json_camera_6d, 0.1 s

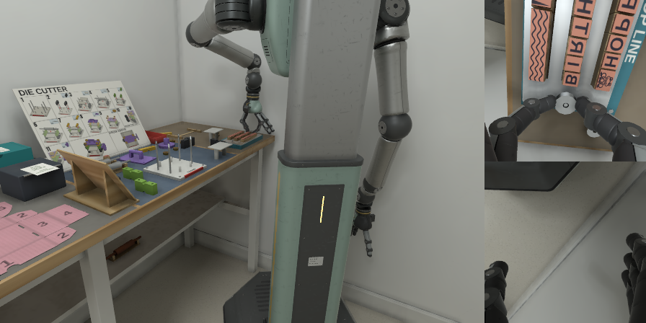R 515 356 1326, 3 94 35, -22 -33 92, 126, tips 0 -75 145, 23 74 147, 0 74 147, -23 74 147. L 44 -151 1451, -3 94 33, -91 -17 38, 18, tips 0 20 144, 23 -100 132, 0 -17 146, -23 -99 132. Base. Camera 1207, 2 -94 -34
{"right": {"position": [0.515, 0.356, 1.326], "rotation": [-0.975, 0.105, -0.195, -0.219, -0.334, 0.917], "gripper": 0.126, "thumb": [0.000, -0.075, 0.145], "index": [0.023, 0.074, 0.147], "middle": [0.000, 0.074, 0.147], "ring": [-0.023, 0.074, 0.147]}, "left": {"position": [0.044, -0.151, 1.451], "rotation": [-0.415, 0.289, -0.863, -0.909, -0.165, 0.382], "gripper": 0.018, "thumb": [0.000, 0.020, 0.144], "index": [0.023, -0.100, 0.132], "middle": [0.000, -0.017, 0.146], "ring": [-0.023, -0.099, 0.132]}, "base": [0.000, 0.000, 0.000]}

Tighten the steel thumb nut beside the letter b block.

{"right": {"position": [0.514, 0.356, 1.326], "rotation": [-0.975, 0.106, -0.195, -0.219, -0.334, 0.917], "gripper": 0.126, "thumb": [0.000, -0.075, 0.145], "index": [0.023, 0.074, 0.147], "middle": [0.000, 0.074, 0.147], "ring": [-0.023, 0.074, 0.147]}, "left": {"position": [0.044, -0.151, 1.450], "rotation": [-0.812, 0.168, -0.560, -0.583, -0.284, 0.761], "gripper": 0.003, "thumb": [0.000, 0.009, 0.140], "index": [0.023, -0.093, 0.136], "middle": [0.000, -0.002, 0.140], "ring": [-0.023, -0.094, 0.136]}, "base": [0.000, 0.000, 0.000]}
